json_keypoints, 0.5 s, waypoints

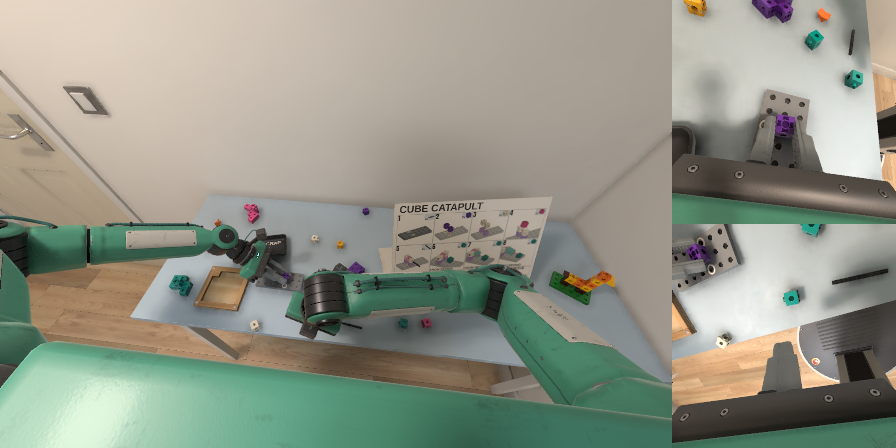R 311 94 891, 8 23 -97, -18 -95 -25, 0. L 464 209 813, -7 -72 -69, -99 -3 14, 20. Base. Head 6 50. Camera 129 10 1487, 64 7 -77, 11 -99 0
{"right": {"points": [300.8, 66.3, 1007.1, 312.5, 103.9, 893.3, 309.0, 84.9, 888.4]}, "left": {"points": [472.7, 294.9, 896.5, 444.2, 208.0, 816.2, 483.9, 209.3, 810.7]}, "base": [0.0, 0.0, 0.000], "head": [0.108, 0.873]}

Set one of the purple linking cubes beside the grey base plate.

{"right": {"points": [302.0, 66.7, 1006.7, 313.6, 104.3, 892.9, 310.1, 85.3, 888.0]}, "left": {"points": [473.7, 294.0, 898.3, 453.9, 208.0, 816.4, 473.7, 208.8, 813.2]}, "base": [0.1, 0.1, 0.000]}
